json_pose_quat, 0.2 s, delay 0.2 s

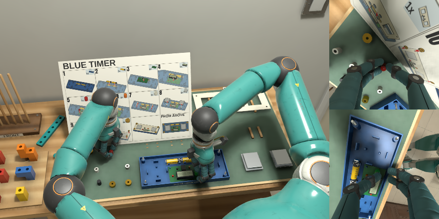R 354 -83 54, -6 1 -100, -99 16 6, 14, tips 0 -15 145, 12 16 147, -12 16 147. L 605 92 33, 0 5 -100, 28 -96 -5, 5, tips 0 12 145, 12 -9 145, -12 -12 147. Base. Camera -39 353 985, 53 -40 -74, -60 -80 1
{"right": {"position": [0.354, -0.083, 0.054], "rotation": [0.017, 0.648, -0.761, -0.024], "gripper": 0.014, "thumb": [0.000, -0.015, 0.145], "index": [0.012, 0.016, 0.147], "middle": [-0.012, 0.016, 0.147]}, "left": {"position": [0.605, 0.092, 0.033], "rotation": [0.025, -0.989, -0.143, -0.003], "gripper": 0.005, "thumb": [0.000, 0.012, 0.145], "index": [0.012, -0.009, 0.145], "middle": [-0.012, -0.012, 0.147]}, "base": [0.000, 0.000, 0.000]}

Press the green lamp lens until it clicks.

{"right": {"position": [0.363, -0.099, 0.084], "rotation": [-0.009, 0.582, -0.813, -0.003], "gripper": 0.025, "thumb": [0.000, -0.022, 0.147]}, "left": {"position": [0.574, 0.074, 0.065], "rotation": [0.023, -0.987, -0.160, 0.002], "gripper": 0.000, "thumb": [0.000, 0.009, 0.144], "index": [0.012, -0.010, 0.145], "middle": [-0.012, -0.008, 0.146]}}
